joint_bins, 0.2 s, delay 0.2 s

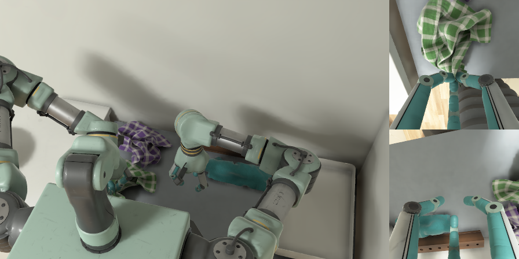R joints 72 22 -83 107 113 -116 71, 439 -55 81, -1 0 -100, 64 77 0, 44, tips 0 -30 147, 26 15 147, -26 15 147. L joints 101 34 -125 131 -123 74 15, 359 155 85, 0 0 -100, 47 -88 0, 0, tips 0 10 143, 6 -2 141, -4 -3 142. Torso joints 386. Camera -302 -239 1205, 63 15 -76, 24 -97 0

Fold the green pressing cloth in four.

128 128 128 128 128 128 128 78 128 128 128 128 128 128 128 128 128 134 131 123 129 132 124 100 26 128 128 128 127 129 128 129 128 127 128
